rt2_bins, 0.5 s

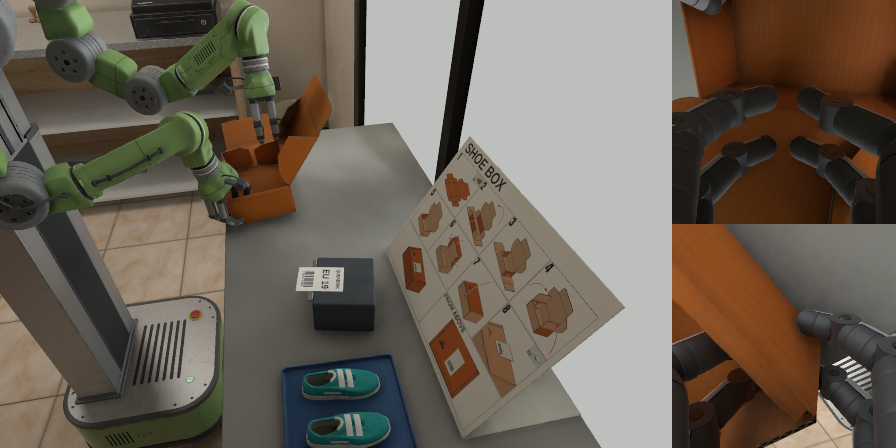R 384 -83 26, 27 16 -95, -57 -77 -29, 16, tips 19 -16 143, 18 15 143, -18 13 144, -18 -8 142. L 480 29 161, 6 -28 -96, 2 96 -28, 11, tips 18 15 144, 18 -12 144, -18 -12 144, -18 12 144. Base. Camera 483 -938 658, 12 77 -63, 98 -18 -2

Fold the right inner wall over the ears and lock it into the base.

0 128 128 128 128 128 128 254 128 128 128 128 128 128 128 128 128 128 128 128 129 64 87 77 137 124 255 128 125 129 128 131 128 128 131 128 128 126 128 128 128 128
